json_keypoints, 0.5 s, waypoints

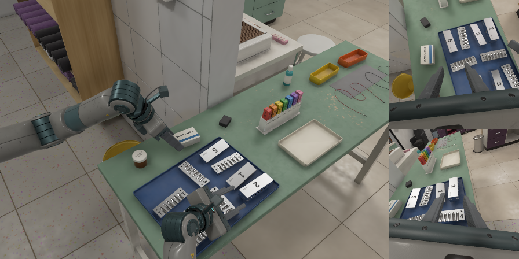R 795 -99 102, 86 15 -50, -7 -92 -39, 49. L 748 147 169, 49 -10 -86, -10 -99 5, 56. Camera 374 -442 921, 43 56 -71, 80 -60 1
{"right": {"points": [692.2, -116.2, 161.7, 797.4, -67.0, 115.8, 792.5, -130.3, 88.6]}, "left": {"points": [689.2, 159.1, 272.4, 744.5, 109.8, 170.7, 752.3, 185.1, 166.7]}}

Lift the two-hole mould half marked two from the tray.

{"right": {"points": [734.7, -72.1, 122.0, 833.2, -38.1, 53.2, 832.6, -107.1, 53.0]}, "left": {"points": [763.1, 79.7, 273.7, 808.0, 44.0, 161.7, 803.0, 119.7, 161.2]}}
